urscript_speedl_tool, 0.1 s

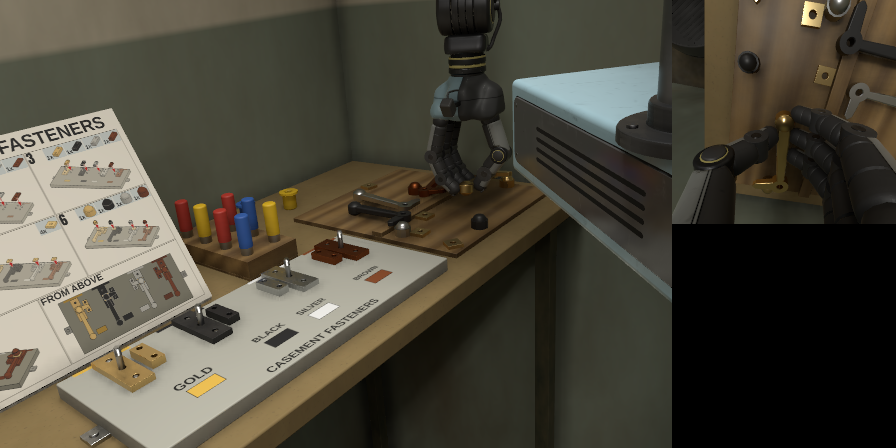R 193 343 1057, -2 100 -3, -84 0 55, 10, tips 0 -18 175, 30 16 178, 0 16 178, -30 15 178. Base. Camera 401, -4 35 93, 99 11 0

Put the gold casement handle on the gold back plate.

speedl(in_tool([0.073, 0.012, -0.097, 0.01, 0.00, -0.26]), a=5)
rq_move(255)
set_thumb([0.000, 0.000, 0.000])
set_index([0.000, 0.000, 0.000])
set_middle([0.000, 0.000, 0.000])
set_ring([0.000, 0.000, 0.000])
set_base([0.000, 0.000, 0.00])
